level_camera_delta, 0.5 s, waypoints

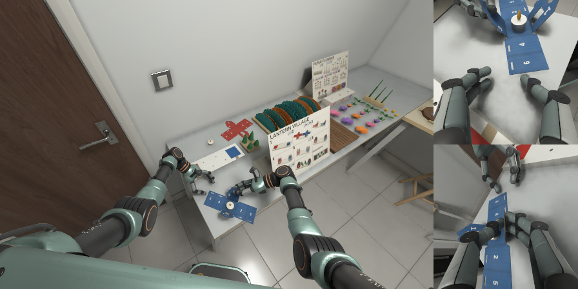R 90 745 338, -84 54 -2, 32 52 79, 0, tips 0 -9 146, 12 6 148, -12 7 147. L -46 774 373, 64 72 -26, -51 14 -85, 50, tips 0 34 145, 12 -33 147, -12 -33 147. Base. Camera 795, 0 77 64, 100 0 0

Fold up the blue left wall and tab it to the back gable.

R500500500498500500500t500514492i500489494m500490494 L500500500500501500501t500499500i500500500m500501500 B500500500
